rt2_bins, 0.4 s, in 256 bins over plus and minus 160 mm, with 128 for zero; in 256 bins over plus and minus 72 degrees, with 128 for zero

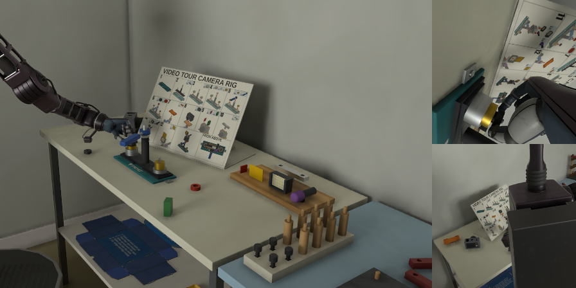R 535 7 63, 53 -78 -34, 83 56 0, 13, tips 14 21 105, 15 56 105, 5 38 53, -9 36 47, -18 35 43. Base. Camera 595 -1591 636, 14 93 -34, 99 -14 3

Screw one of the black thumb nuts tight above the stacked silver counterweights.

0 128 128 128 128 128 128 170 127 118 128 127 139 129 128 127 132 128 127 131 128 127 129 128 128 128
